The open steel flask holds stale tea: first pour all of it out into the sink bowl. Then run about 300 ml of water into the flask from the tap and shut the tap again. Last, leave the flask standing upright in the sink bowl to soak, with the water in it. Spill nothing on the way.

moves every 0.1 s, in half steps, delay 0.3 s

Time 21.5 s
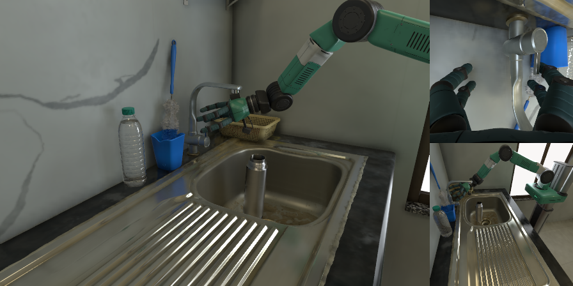C519 R491563496405531504496500400107t519442647i518566645m482559647r482441647e589490457

R506502509i500485502
Ri500483502
Ri500483502
Ri500482502
Ri500482502
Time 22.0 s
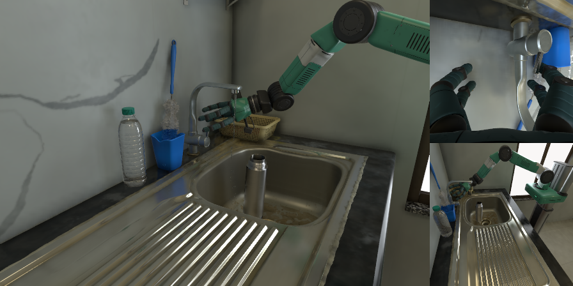C519 R492563499405531504495500400107t519442647i518565645m482559647r482441647e590491458

hold
R504498504i500483503
R503496500i500483503
R507490493i500483502
R516486485
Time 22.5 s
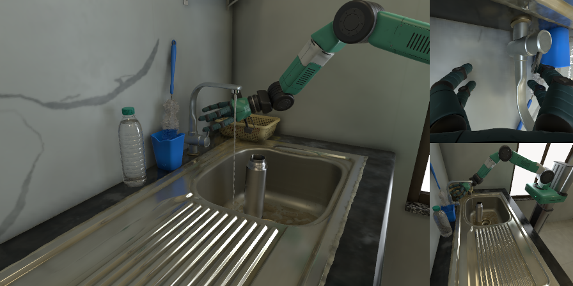C519 R493563499405531504496500400103t519442647i518561645m482559647r482441647e590491458

R534484478i500487501
R555486474503498497500i500491501
R577490475504498493500i500495500
R592490477504500487500i500503500
R602494475504500487500i500511499
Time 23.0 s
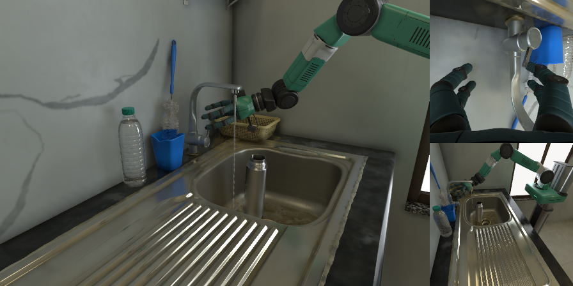C519 R496561495405531504495500400091t519442647i518549648m482559647r482441647e591486457

R608498470504500487500i500512499
R604510460504498490500i500509499
R594522447501498493500
R581542440
R570558437
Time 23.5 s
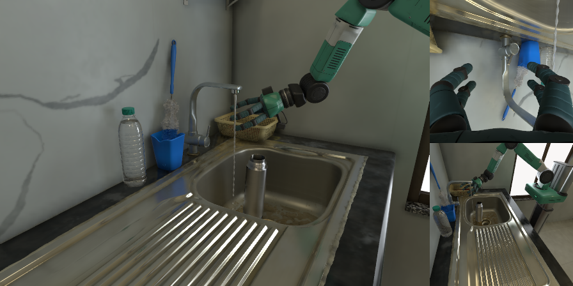C519 R519560489408539506495504400097t519442647i518555647m482559647r482441647e601471455

R558568440
R547566445
R533550459
R521534473
R510516487
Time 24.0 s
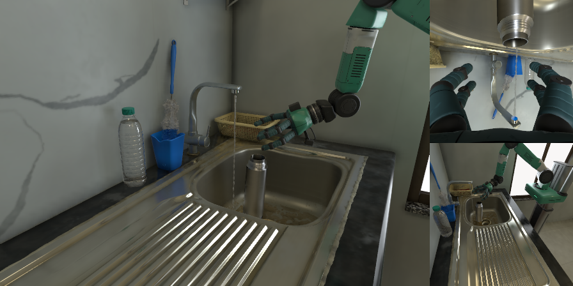C519 R536570476409541506496505400099t519442647i518558647m482559647r482441647e604471458

hold
hold
hold
hold
hold
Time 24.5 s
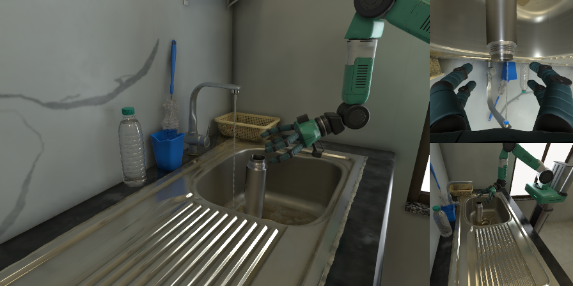C519 R541577470409541505496505400099t519442647i518558647m482559647r482441647e603476460

hold
hold
hold
hold
hold
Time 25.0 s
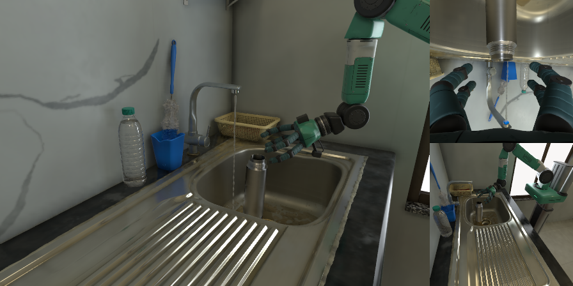C519 R541577470409541505496505400099t519442647i518558647m482559647r482441647e603476460

hold
Rt500502500m500499500
R499506499t500506500i500496500m500495500r500504500
R496514499
R492528497t500503500m500495500r500504500
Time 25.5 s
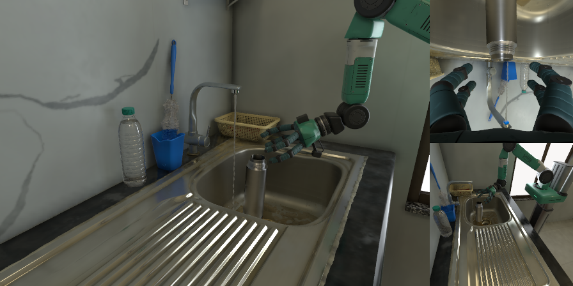C519 R541577470409541505496505400099t519442647i518558647m482559647r482441647e603476460

R487542498t500501500i500496500m500495500r500504500
R484554498i500496500m500495500r500504500
R482562501t500496500i500496500m500495500r500504500
R482564501i500496500m500495500r500504500
R482564501i500496500m500495500r500504500
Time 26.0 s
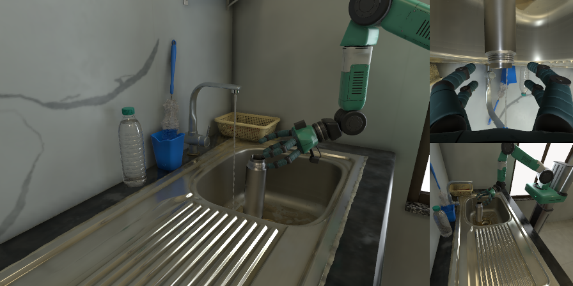C519 R539583469409541505496504400089t519448647i518553647m482552646r482447647e600480461

R483558503i500496500m500495500r500504500
R486550503i500496500m500495500r500505500
R490538504i500496500m500495500r500505500
R493526501i500495500m500495500r500505500
Ri500495500m500495500r500505500
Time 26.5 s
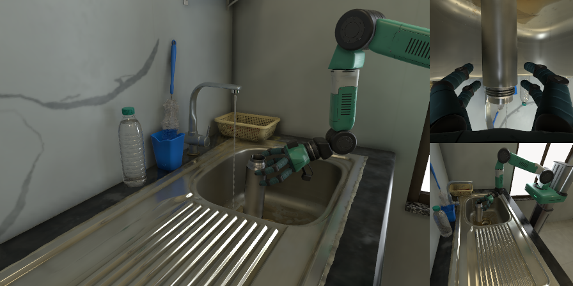C519 R535598470409541505496505400087t519444647i518547647m482545646r482452647e594495464

Ri500495500m500495500r500505500
Ri500495500m500495500r500505500
Ri500495500m500495500r500505500
Ri500495500m500500501r500500499
Ri500495500m500501500r500499500
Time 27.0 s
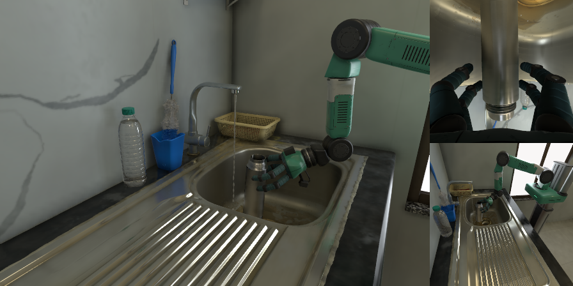C519 R533602470409541505496505400081t519444647i518540647m482538646r482459647e593501464

Rt500510500i500495499m500495499r500505499
Rt500521500i500481496m500479496r500521497
Rt500531497i500465489m500464489r500538490
Rt500533493i500456481m500456481r500549482
Rm500457481
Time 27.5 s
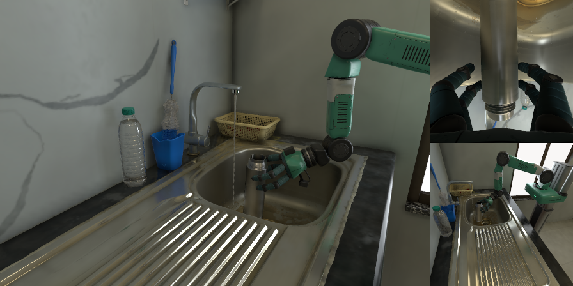C519 R533602470409541505496505400074t519446647i518536647m482537647r482459647e593501464

Ri500458482
hold
hold
hold
R500496500
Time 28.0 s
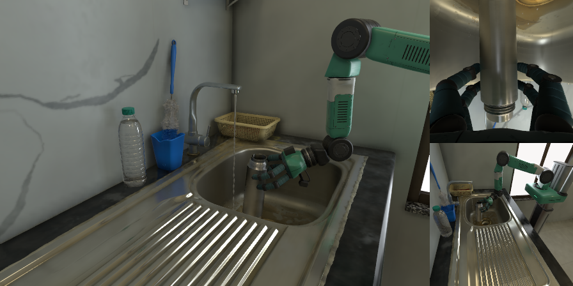C519 R533602470409541505496505400058t519459646i518532646m482532646r482460646e593501464

R500490500
R497486497501500496500
R493484493503500489500
R487486493504502479500
R483486497509502469500
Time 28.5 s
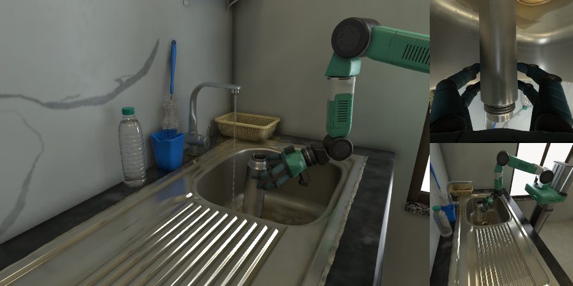C519 R533601470409541505496505400058t519459646i518532646m482532646r482460646e593500464

R479486498512502458500
R472488497513500451500
R456496493515502446500
R446502488515502449500
R459502487510502465500
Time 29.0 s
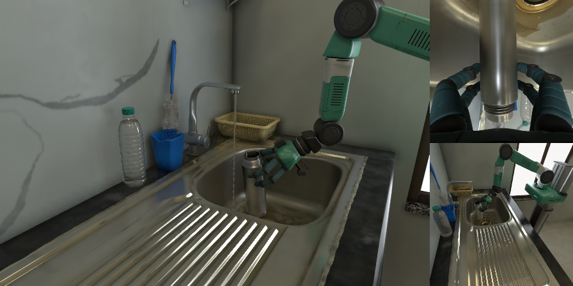C519 R531599469419558509497510401058t519459646i518532646m482532646r482460646e590488456

R482498493
hold
hold
hold
hold
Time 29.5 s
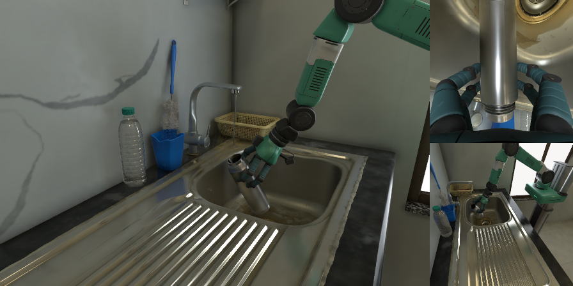C519 R522599468442580515500519402058t519459646i518532646m482532646r482460646e583479442

hold
R500500500501500499500
hold
hold
hold
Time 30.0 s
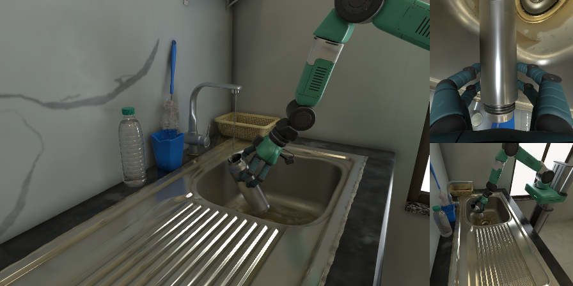C519 R522599468442580515500519402058t519459646i518532646m482532646r482460646e583479442

hold
hold
hold
hold
hold
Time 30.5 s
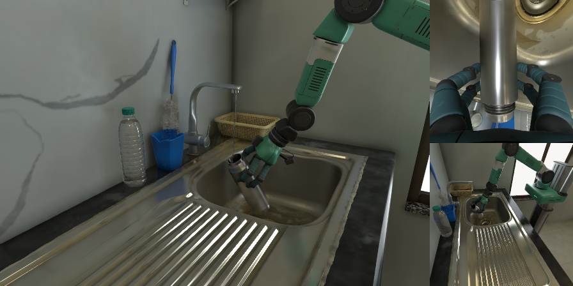C519 R522600468442580516501519402058t519459646i518532646m482531646r482460646e583480442

hold
hold
hold
hold
hold
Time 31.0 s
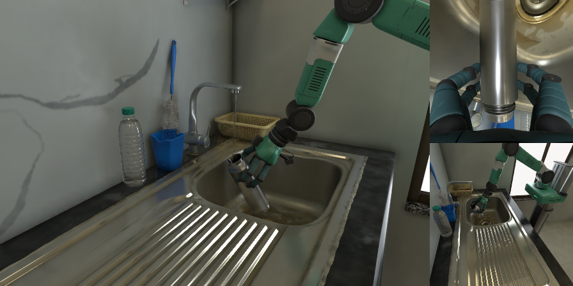C519 R522600468442580515501519402058t519459647i518532646m482531646r482460646e583480442

hold
hold
hold
hold
hold
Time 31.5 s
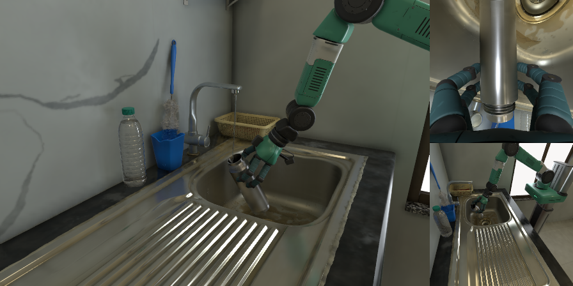C519 R522600468442580515501519402058t519459646i518532646m482531646r482460646e583480442

hold
hold
hold
hold
hold
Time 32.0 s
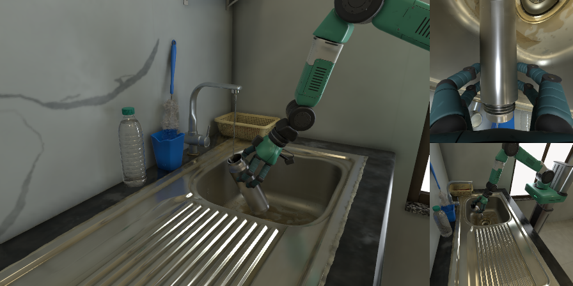C519 R522600468442580515501519402058t519459647i518532646m482531646r482461646e583480442

hold
hold
hold
hold
hold
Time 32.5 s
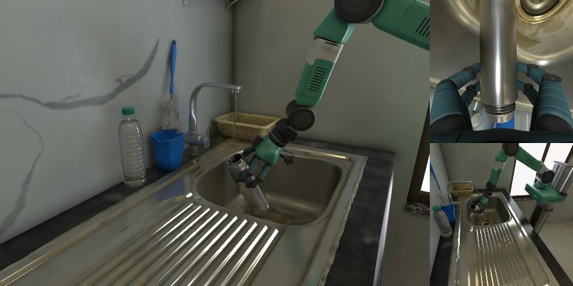C519 R522600468442580515501519402058t519459647i518532646m482531646r482461646e583480442

hold
hold
hold
hold
hold
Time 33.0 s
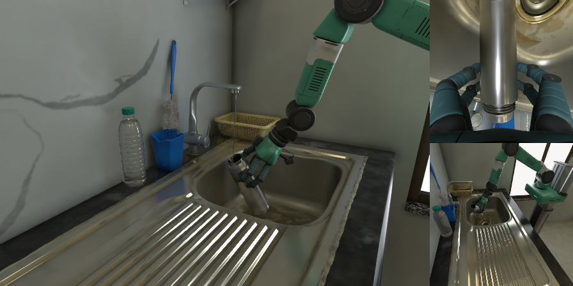C519 R522600468442580515501519402058t519459647i518532646m482531646r482461646e583480442

hold
hold
hold
hold
hold
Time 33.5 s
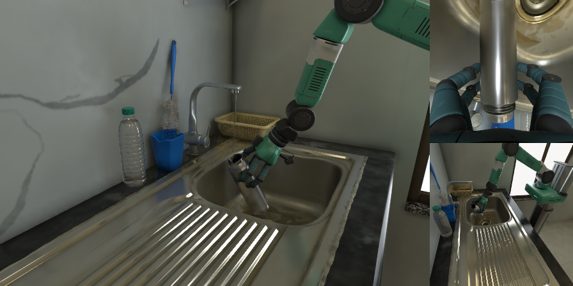C519 R522600468442580515501519402058t519459647i518532646m482531646r482461646e583480442

hold
hold
hold
hold
hold
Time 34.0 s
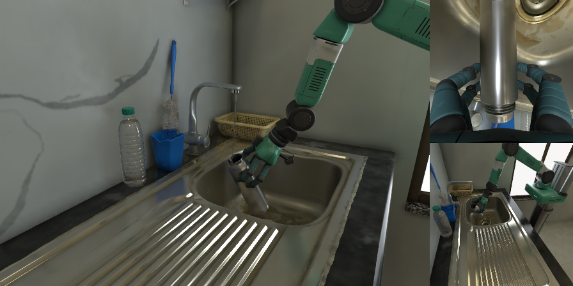C519 R522600468442580515501519402058t519459647i518532646m482531646r482461646e583480442

hold
hold
hold
hold
hold
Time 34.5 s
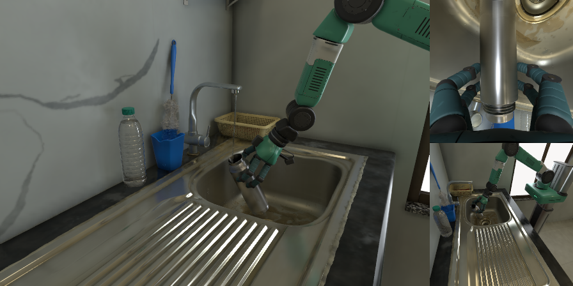C519 R522600468442580515501519402058t519459647i518532646m482531646r482461646e583480442

hold
hold
hold
Ri501458482m501459482r501548482
hold
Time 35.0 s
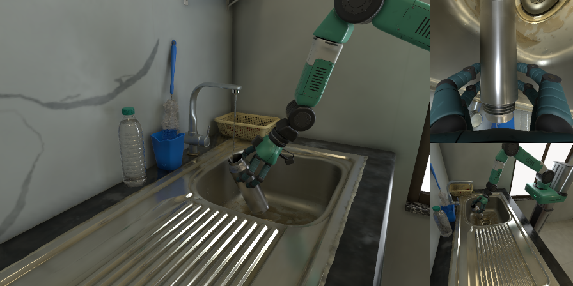C519 R522600468442580515501519402058t519459647i518532646m482531646r482461646e583480442

hold
hold
hold
hold
hold
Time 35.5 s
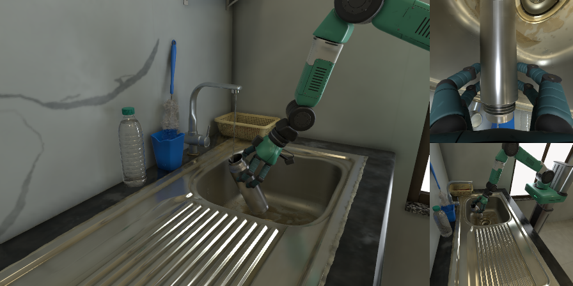C519 R522600468442580515501519402058t519459647i518532646m482531646r482461646e583480442

hold
hold
hold
hold
hold
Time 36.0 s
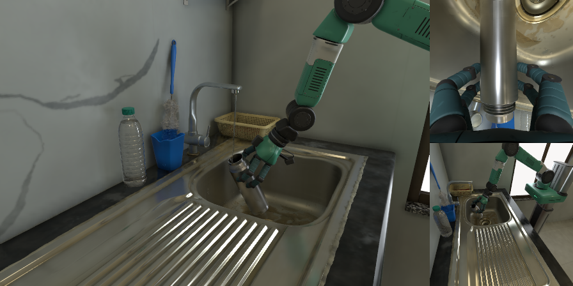C519 R522600468442580515501519402058t519459647i518532646m482531646r482461646e583480442

hold
hold
hold
hold
hold
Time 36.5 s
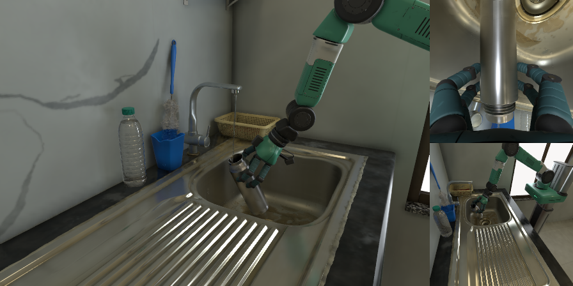C519 R522600468442580515501519402058t519459647i518532646m482531646r482461646e583480442

hold
hold
hold
hold
hold
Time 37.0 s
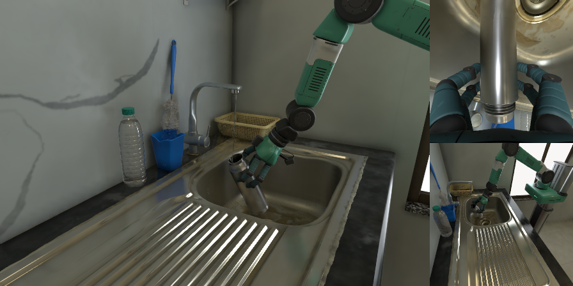C519 R522600468442580515501519402058t519459647i518532646m482531646r482461646e583480442

hold
hold
hold
hold
hold
